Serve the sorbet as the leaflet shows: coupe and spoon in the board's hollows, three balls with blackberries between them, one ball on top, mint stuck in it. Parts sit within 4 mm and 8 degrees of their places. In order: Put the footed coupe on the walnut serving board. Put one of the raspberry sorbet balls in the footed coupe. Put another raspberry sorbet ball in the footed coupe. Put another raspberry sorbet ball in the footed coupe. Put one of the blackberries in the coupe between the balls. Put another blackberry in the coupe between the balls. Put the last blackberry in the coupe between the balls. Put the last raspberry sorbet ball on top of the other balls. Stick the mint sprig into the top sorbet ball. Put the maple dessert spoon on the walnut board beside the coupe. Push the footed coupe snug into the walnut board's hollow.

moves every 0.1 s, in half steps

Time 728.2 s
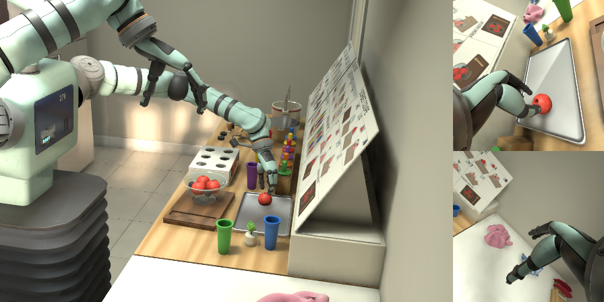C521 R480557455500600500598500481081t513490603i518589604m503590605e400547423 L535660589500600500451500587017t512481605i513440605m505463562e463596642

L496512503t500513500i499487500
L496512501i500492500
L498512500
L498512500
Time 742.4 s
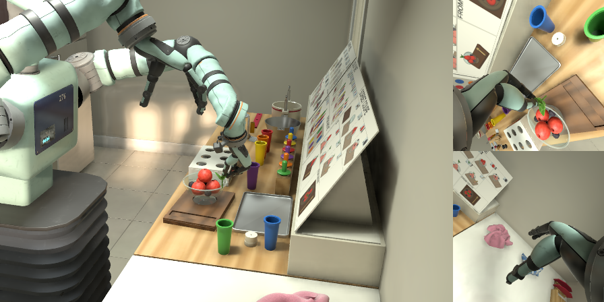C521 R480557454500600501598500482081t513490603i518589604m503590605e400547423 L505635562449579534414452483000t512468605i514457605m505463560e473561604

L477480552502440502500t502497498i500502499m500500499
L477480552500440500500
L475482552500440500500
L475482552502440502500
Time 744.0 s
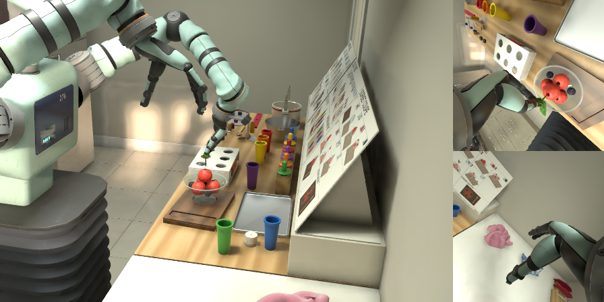C521 R480557454500600501598500482081t513490603i518589604m503590605e400547423 L491631589451579463490453413000t513469604i514459605m505463559e462547630

L498502502496504501500
L498508502492508503500t500495499
L498512502
L498514502498502500500
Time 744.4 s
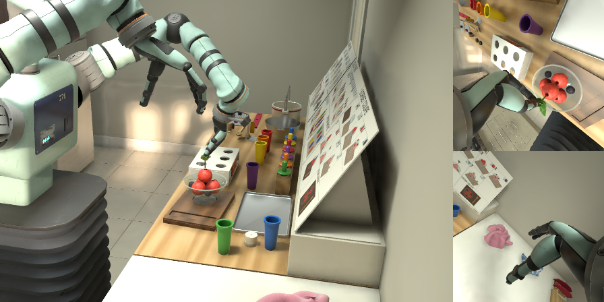C521 R480557455500600500598500482081t513490603i518589604m503590605e400547423 L491633589448577462487450415000t513469604i514459605m505463559e463549631

L498514500
L498516500
L498514500
L496508501
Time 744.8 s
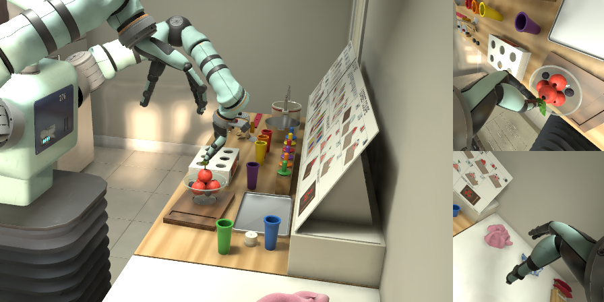C521 R480557454500600501598500482081t513490603i518589604m503590605e400547423 L491637589448577462487449415000t513469605i514459605m505463559e464552630

L496504503
L498500502
hold
hold
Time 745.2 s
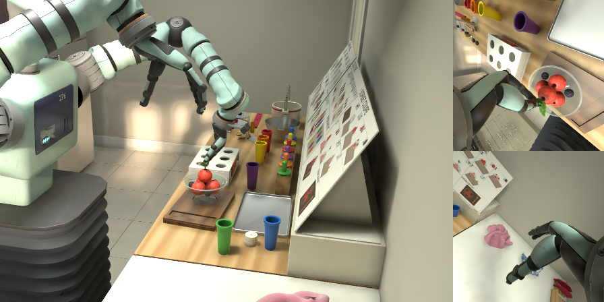C521 R480557455500600501598500482081t513490603i518589604m503590605e400547423 L491638589448577462487449415000t513469605i514459605m505463559e464552630

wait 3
L498498500
hold
hold
Lt500498499
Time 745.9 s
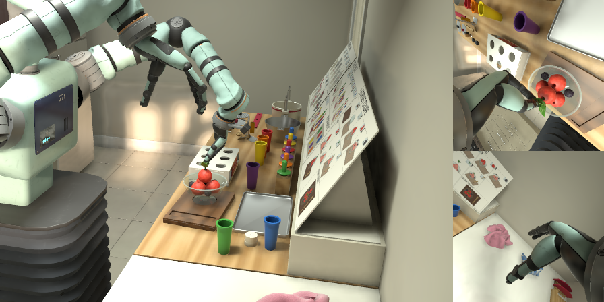C521 R480557455500600500598500482081t513490603i518589604m503590605e400547423 L491638589448577462487449415000t513469605i514459605m505463559e464552630

Lt501500500
Lt500501500i500499500
Lt500501500i500498501
Lt500502500i499496501
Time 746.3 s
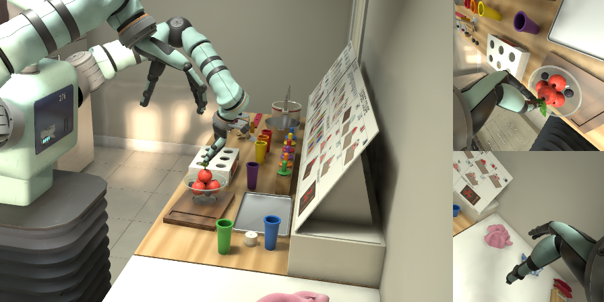C521 R480557455500600500598500482081t513490603i518589604m503590605e400547423 L491638589448577462487449415000t513471605i515459605m505463559e464552630

Lt500502500i499495502
L498498500t500507500i498487501m500500501
Lt500505500i499489501m500500502
Lt500502500i499493500m500500503
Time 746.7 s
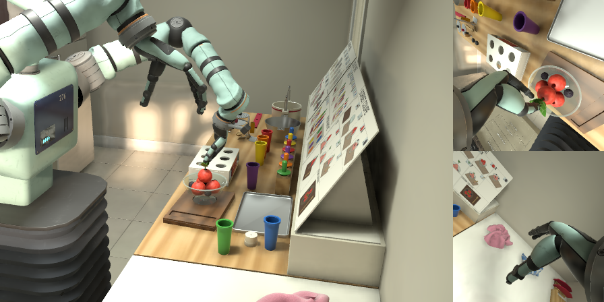C521 R480557454500600501598500482081t513490603i518589604m503590605e400547423 L491638589448577462487449415008t512476605i513449606m505463560e464552630

Lt500498500
Lt500497500
hold
L503488506
L514470512
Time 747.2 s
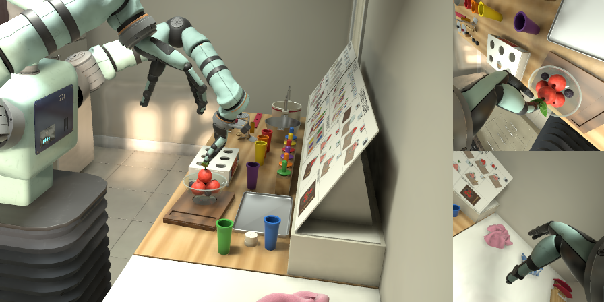C521 R480557454500600501598500482081t513490603i518589604m503590605e400547423 L491637590448577462487449415006t512474605i513448606m505463562e464552630

L521448517
L523430519e488490516
L518424516
L510432511
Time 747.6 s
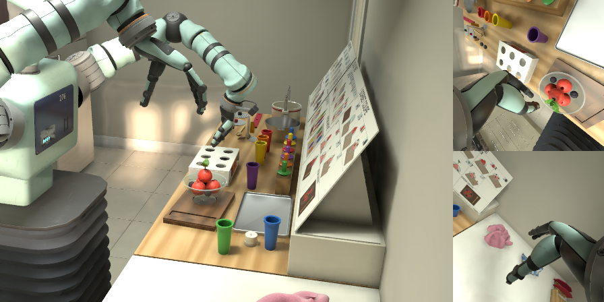C521 R480557455500600501598500482081t513490603i518589604m503590605e400547423 L496624593448577462487449415006t512474605i513448606m505463562e461548633

L503462504
L498508500
L498526500
L500514502
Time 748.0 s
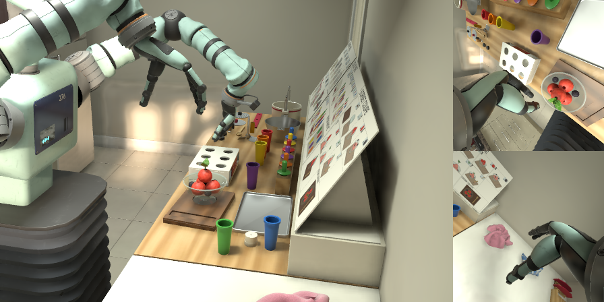C521 R480557454500600501598500481081t513490603i518589604m503590605e400547423 L497622594448577462487449415006t512474605i513448606m505463562e461548633

L498502502
hold
hold
hold
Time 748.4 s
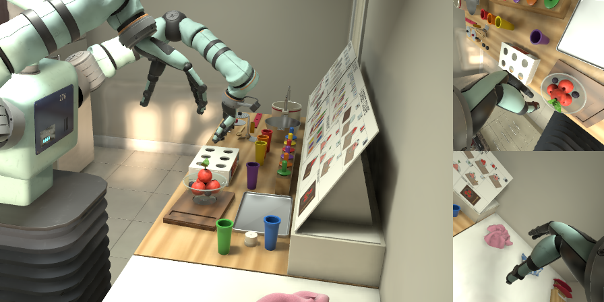C521 R480557455500600500598500482081t513490603i518589604m503590605e400547423 L497623594448577462487449415006t512474605i513448606m505463562e461548633

hold
B499505500
B498513500
B498522500
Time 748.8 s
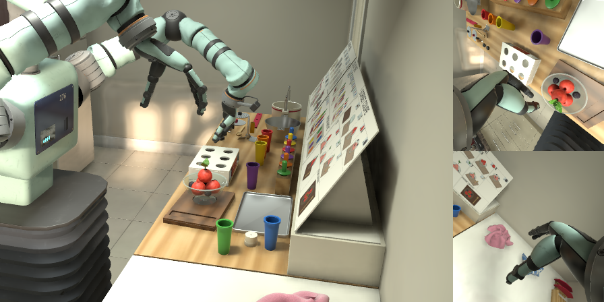C521 R480558455500600501598500481081t513490603i518589604m503590605e401547426 L497623595448577463487450414006t512474605i513448606m505463562e461548636

B497532500
L500500512 B495540500
B494547500
B494554500
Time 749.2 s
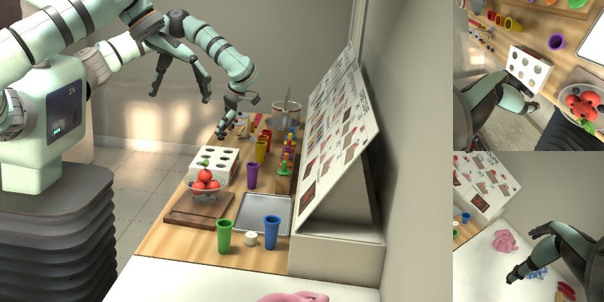C521 R481557474500600500598500482081t513490603i518589604m503590605e402547443 L498623613448577462487449415006t512474605i513448606m505463562e462548653

B493559500
B492563501
B492566501
B492568500
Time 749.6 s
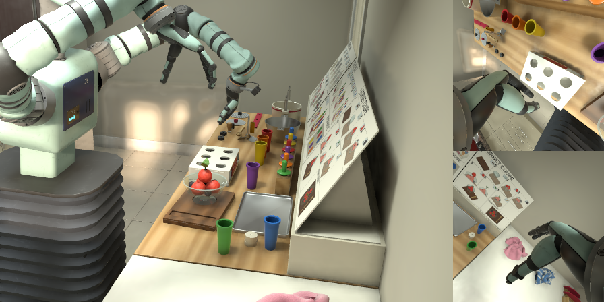C521 R483557501500600501598500482081t513490603i518589604m503590605e404547470 L500623641448577462487450415006t512474605i513448606m505463562e464548680

B492568500
B493566500
B493563500
B493560500
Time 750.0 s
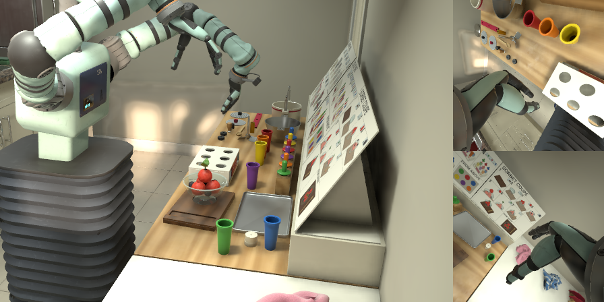C521 R485557532500600500598500482081t513490603i518589604m503590605e406547500 L502623671448577462487449415006t512474605i513448606m505463562e466548710

B493554501
B494549501
B495541500
B496533500
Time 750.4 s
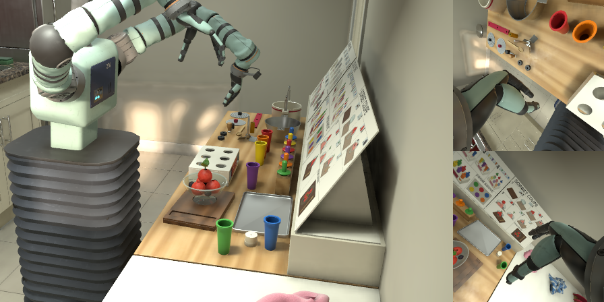C521 R487557554500600500598500482081t513490603i518589604m503590605e407547522 L503623693448577462487449415006t512474605i513448606m505463562e468548732

L497496492500500500500 B497524500
B498516500
hold
hold
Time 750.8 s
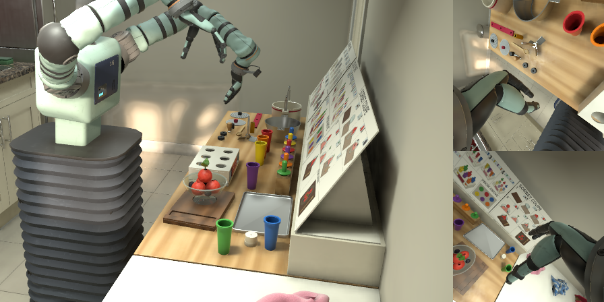C521 R487557562500600500598500482081t513490603i518589604m503590605e408547529 L503623701448576462487449415006t512474605i513448606m505463562e468548739

L497496496
hold
hold
hold
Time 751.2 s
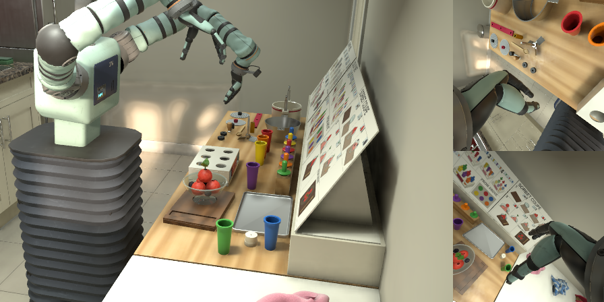C521 R487557560500600501598500482081t513490603i518589604m503590605e408547529 L503623699448577462487449415006t512474605i513448606m505463562e468548739

hold
hold
hold
L502498514504512497500t500501500i500499500
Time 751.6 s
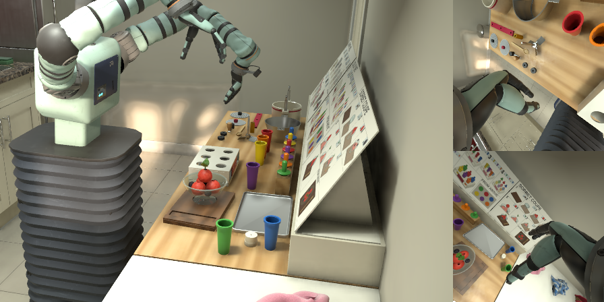C521 R487557561500600500598500482081t513490603i518589604m503590605e408547529 L503623700448577462487449415006t512474605i513448606m505463562e468548739

L508500531507524495500t500502500i500498500
L514502545511534490500
L516504556515544488500
L517504564514552486500
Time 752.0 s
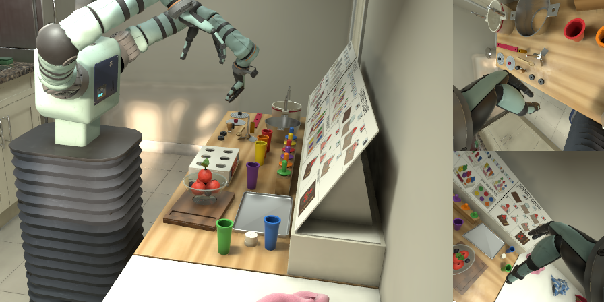C521 R487557561500600501598500482081t513490603i518589604m503590605e408547529 L507624710446582482463457418008t512475605i513447606m505463562e467549742

L519504566512554482500
L519504566511554480500
L517504568509554479500
L515504569507556479500
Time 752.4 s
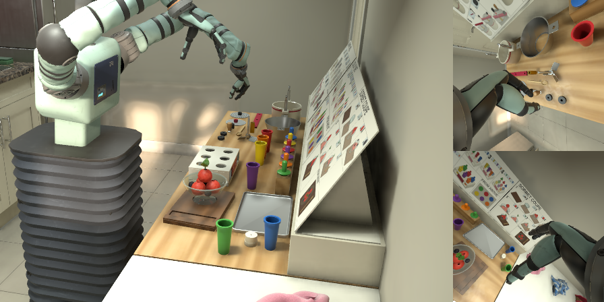C521 R487557561500600501598500482081t513490603i518589604m503590605e408547529 L512626725456589510427471438008t512476605i513446606m505463562e461552753

L515506569505556479500
L515508569501554478500
L515510569497554478500
L515516567495554478500
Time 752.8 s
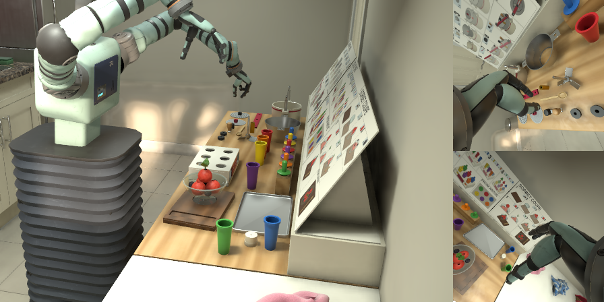C521 R487557561500600501598500482081t513490603i518589604m503590605e408547529 L516628741478594525405485473008t512476605i513446606m505463562e448558768

L515524565495554478500
L512542561493552481500
L509560551492546485500
L504572532495532491500
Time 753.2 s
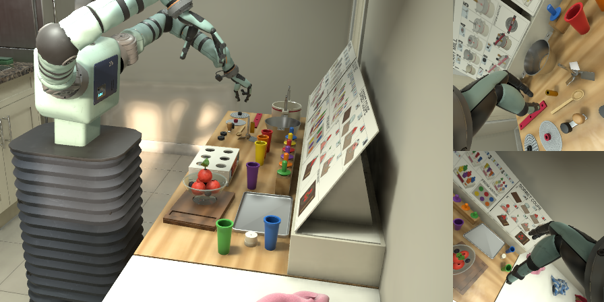C521 R487557561500600500598500482081t513490603i518589604m503590605e408547529 L520638754501597525401498512008t512476605i513446606m505463562e437562775

L502576514497518494500
L499572504498510498500
L498562498498508500500
L498546498
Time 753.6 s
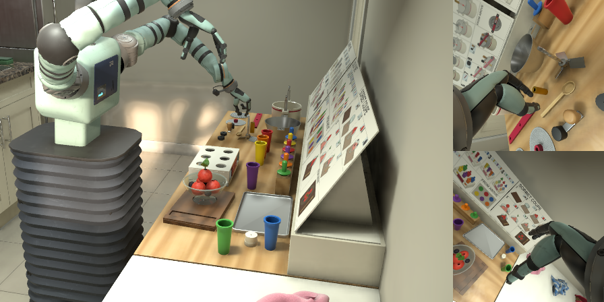C521 R487557561500600500598500482081t513490603i518589604m503590605e408547529 L521654756505597524403499523008t512476605i513446606m505463562e441567774

L496534499498502498500e519510491
L496518499500502498500e513508494
hold
hold
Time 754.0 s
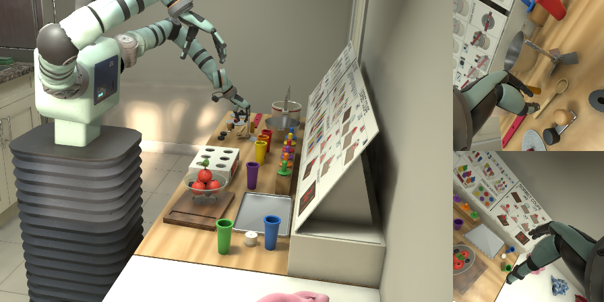C521 R487557561500600500598500482081t513490603i518589604m503590605e408547529 L521659756506597524403500524008t512476605i513446606m505463562e443569774

hold
hold
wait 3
L498512500
L498528500
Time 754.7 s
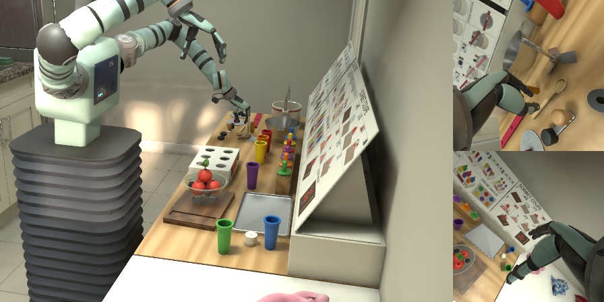C521 R487557561500600500598500482081t513490603i518589604m503590605e408547529 L521661756506597524403500524008t512476605i513446606m505463562e444570774

L498534500
L498532500
L498526498
L496518499
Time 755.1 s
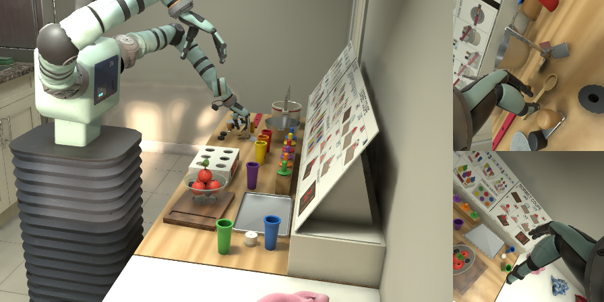C521 R487557561500600500598500482081t513490603i518589604m503590605e408547529 L521668756506597524403500524008t512476605i513446606m505463562e446574773

L496508499
L498500500
hold
hold
Lt500495500i500505500
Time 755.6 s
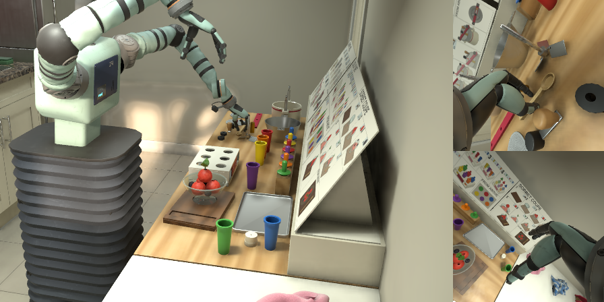C521 R487557561500600500598500482081t513490603i518589604m503590605e408547529 L521669756506597524403500524008t512476605i513446606m505463562e447576773

Lt500493500i500507500
Li501507500
Lt500494499i501508499
Lt501498499i501504499
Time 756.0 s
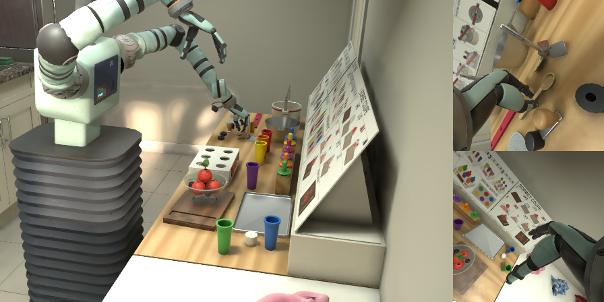C521 R487557561500600500598500482081t513490603i518589604m503590605e408547529 L521669756506597524403500524000t512470605i513452606m505463562e447576773

L498494500t501494498i501508497m500500499
L498492500t501492497i501509496m500500497
L498488498t501491497i501508497
L498486498m500500497
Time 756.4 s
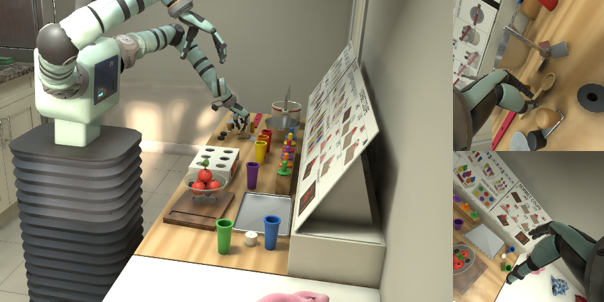C521 R487557561500600500598500482081t513490603i518589604m503590605e408547529 L521668756506597524403500524000t513470604i513453606m505463559e446575773

Lm500500497
L498494498
hold
Lm500500497
L498494500
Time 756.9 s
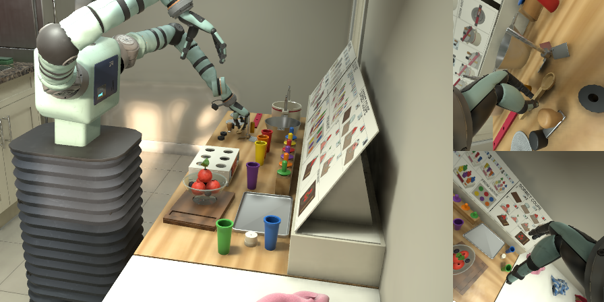C521 R487557561500600500598500482081t513490603i518589604m503590605e408547529 L521667756506597524403500524000t513470604i513453606m505463557e446574773

L498474498
L498452498
L498432500
L498416500
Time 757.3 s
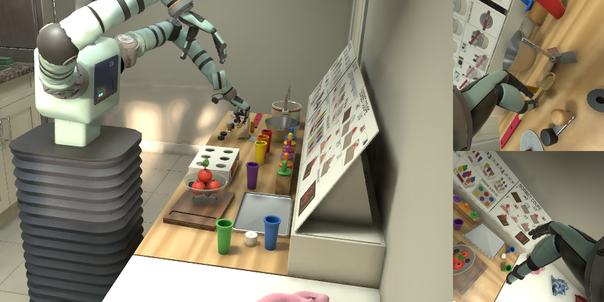C521 R487557561500600500598500482081t513490603i518589604m503590605e408547529 L521658756506597524403500524000t513470604i513453606m505463555e442569774

L498404498
L498398498500498500500
L501398490498494500500
L503402477498486502500
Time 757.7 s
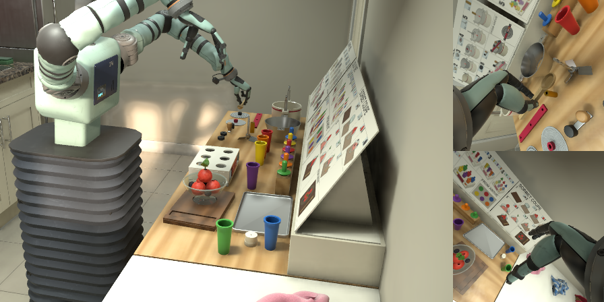C521 R487557561500600500598500482081t513490603i518589604m503590605e408547529 L521637755506597523402501522000t513470604i513453606m505463555e434562776

L506422457500474502500e513478488
L510444438502464500500
L512464424502454500500
L513482418500450500500
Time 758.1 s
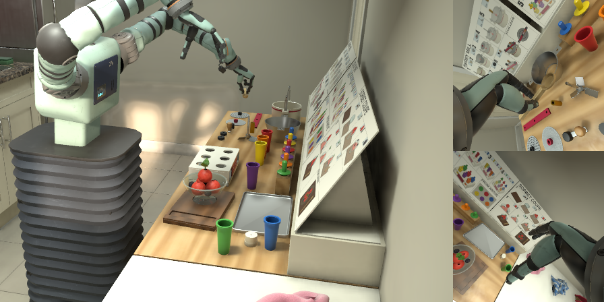C521 R487557561500600500598500482081t513490603i518589604m503590605e408547529 L523625743499597524400500496000t513470604i513453606m505463555e441558772

L513490416500450498500
L511494416502450498500
L511494414502450500500e585478410
L511494416502448500500
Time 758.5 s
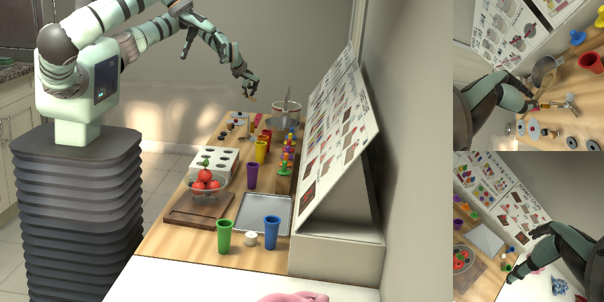C521 R487557561500600500598500482081t513490603i518589604m503590605e408547529 L526624724491597522409501459000t513470604i513453606m505463555e459555756

L513492418502448498500
L513494416502450498500
L511494418500450500500
L511494420500450500500
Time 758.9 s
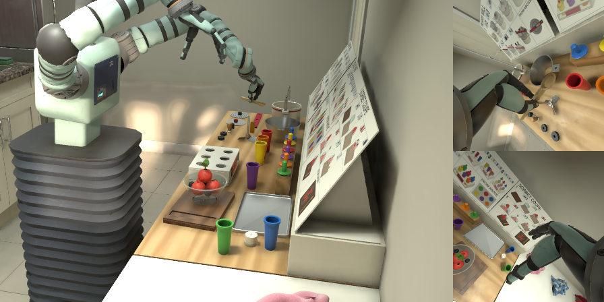C521 R487557560500600500598500482081t513490603i518589604m503590605e408547529 L528623705483597518432502427000t513470604i513453606m505463555e473552732

L510494426502454498500
L507494434502460498500
L505494445500466498500
L504496457500474498500
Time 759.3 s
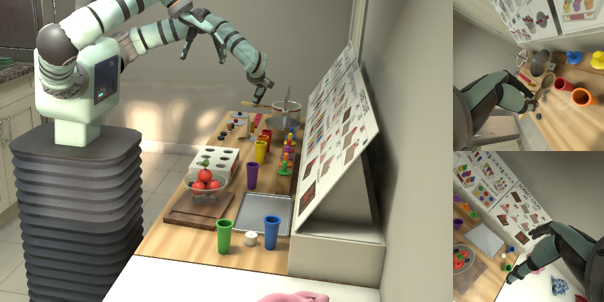C521 R487557560500600500598500482081t513490603i518589604m503590605e408547529 L531622690479597513458503409000t513470604i513453606m505463555e477553710

L501496478500486500500
hold
L498498502
hold
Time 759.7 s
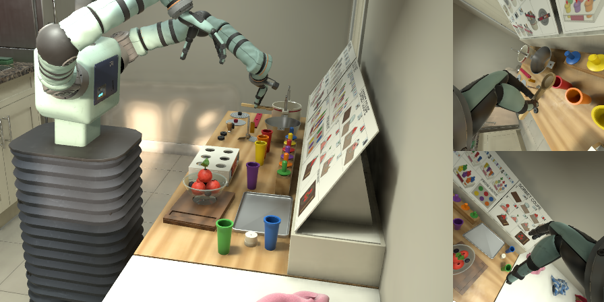C521 R487557560500600501598500482081t513490603i518589604m503590605e408547529 L531622687478597511464503407000t513470604i513453606m505463555e478555706

hold
B500496500
B499489500
B499481500
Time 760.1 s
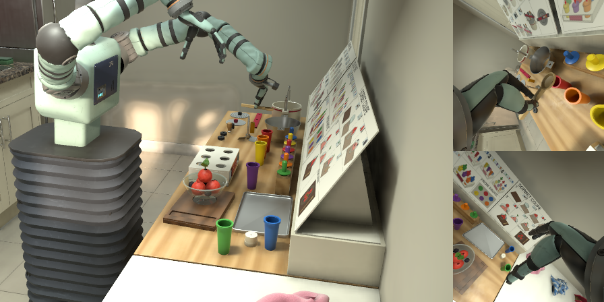C521 R487557560500600500598500482081t513490603i518589604m503590605e407547527 L531623686478597511464502407000t513470604i513453606m505463555e477555703

B498473500
B498465500
B497458500
B497452500
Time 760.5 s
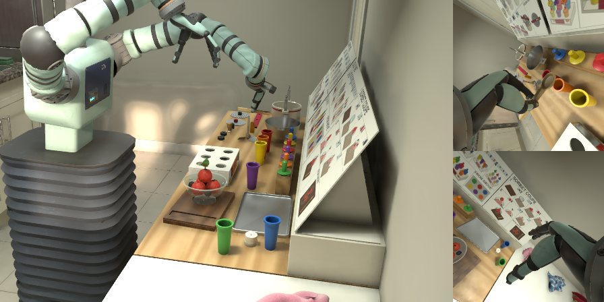C521 R483557544500600500598500482081t513490603i518589604m503590605e403547513 L527622671478597511464503407000t513470604i513453606m505463555e474555689

B496446501
B496442501
B496438500
B496434500
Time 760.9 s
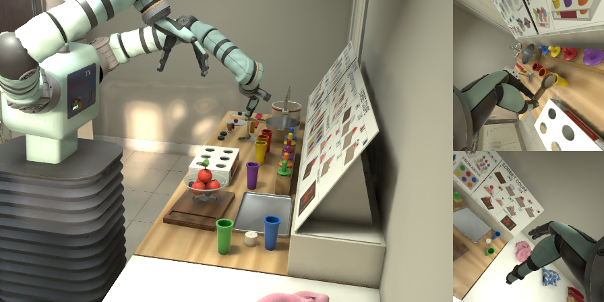C521 R477557520500600500598500482081t513490603i518589604m503590605e397547488 L521622646478597511464503407000t513470604i513453606m505463555e467555665

B495432500
B495431500
B495430500
B496431500
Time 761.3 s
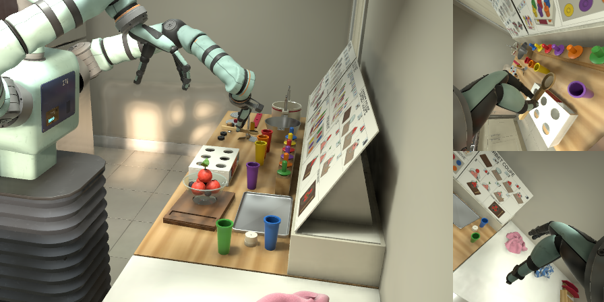C521 R469557490500600501598500482081t513490603i518589604m503590605e390547458 L513622616478597511464503407000t513470604i513453606m505463555e460555635

B496432500
B495435500
B496438500
B496442500
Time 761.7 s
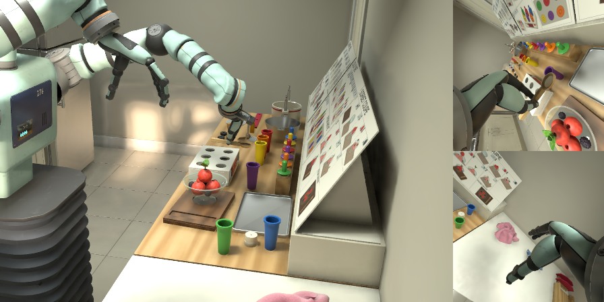C521 R462557461500600501598500482081t513490603i518589604m503590605e383547430 L506622588478597512464503407000t513470604i513453606m505463555e453555607

B496447500
B497453500
B498459501
B498466500
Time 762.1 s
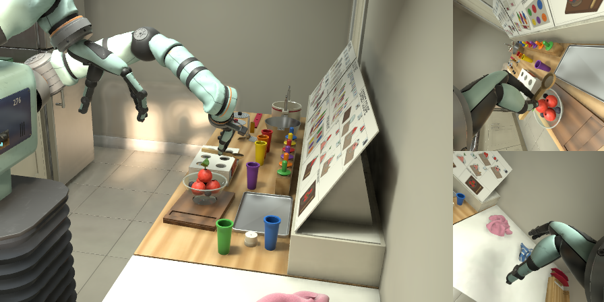C521 R457557440500600501598500482081t513490603i518589604m503590605e378547410 L501622567478597512464503407000t513470604i513453606m505463555e448555586

B498474500
B499482500
B499490500
hold
